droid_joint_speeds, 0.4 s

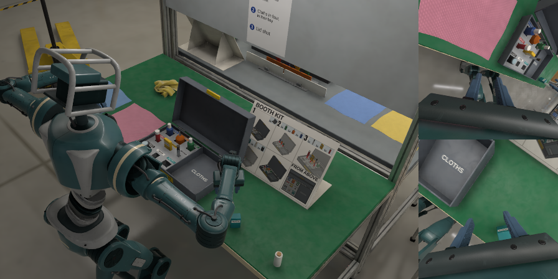R joints 114 97 -121 126 -92 70 -14, 346 -367 927, 21 20 -96, 68 -74 -1, 65. L joints 125 95 -123 119 -68 78 -148, 341 337 984, 7 -47 -88, 14 -87 47, 30. Torso joints 391. Base. Camera -535 -973 2094, 60 47 -65, 63 -78 1

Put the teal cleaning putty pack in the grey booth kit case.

[0.05, 0.27, -0.04, -0.14, -0.02, 0.08, -0.40, 0.41, 0.00, 0.00, 0.00, 0.00, 0.00, 0.00, 0.00, 0.73, 0.001, 0.000, 0.000, 0.000]
